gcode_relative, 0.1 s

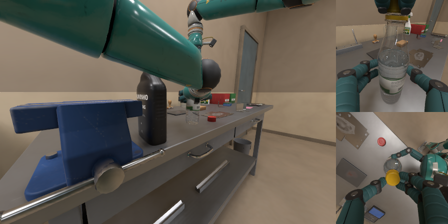R 490 -464 219, 1 0 -100, -70 71 0, 20, tips 0 -19 145, 12 21 146, -12 15 145. L 481 -457 112, 66 -70 -27, -73 -68 -2, 53, tips 0 37 145, 12 -34 146, -12 -34 146. Camera 174 -59 140, 76 -63 -17, -64 -77 0

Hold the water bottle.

T1 G91 G1 X-0.4 Y-0.8 Z-0.2 A0.0 B0.0 C-11.1 S5.0
T2 G91 G1 X0.0 Y0.0 Z0.0 A0.0 B0.0 C0.0 S38.6
